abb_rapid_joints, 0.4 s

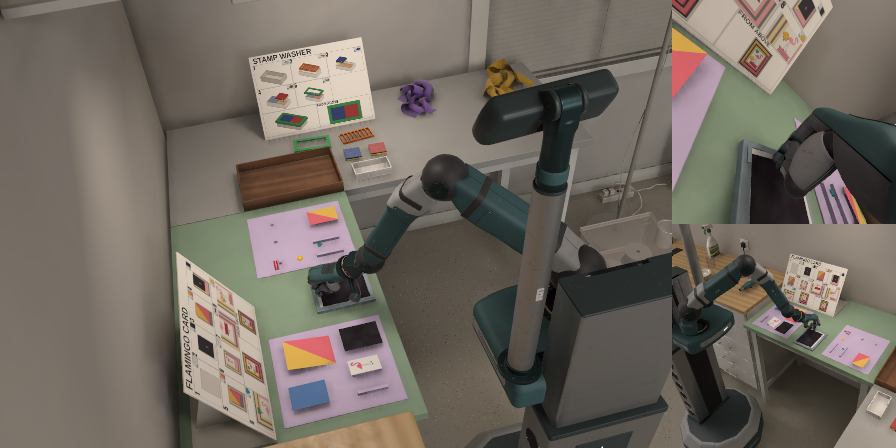R joints -52 53 102 -24 -10, 441 508 22, 22 12 -97, 48 85 21, 0, tips 21 44 80, 17 47 124, 6 44 75. Torso joints 670. Base. Camera -778 618 1360, 74 -11 -67, -22 -97 -9
MoveAbsJ [-52.3,52.7,101.7,-24.2,-10.1], vmax, fine, tool0;
g_MoveTo 0.0;
Set_thumb [21.0,43.7,80.5];
Set_index [17.3,46.9,124.2];
Set_middle [6.2,43.7,74.5];
Set_torso [669.8];
Set_base [0.0,0.0,0.0];

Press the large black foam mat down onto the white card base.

MoveAbsJ [-51.9,51.0,103.8,-25.0,-10.1], vmax, fine, tool0;
g_MoveTo 0.1;
Set_thumb [21.0,43.8,80.5];
Set_index [16.7,49.3,125.1];
Set_middle [6.1,43.5,74.2];
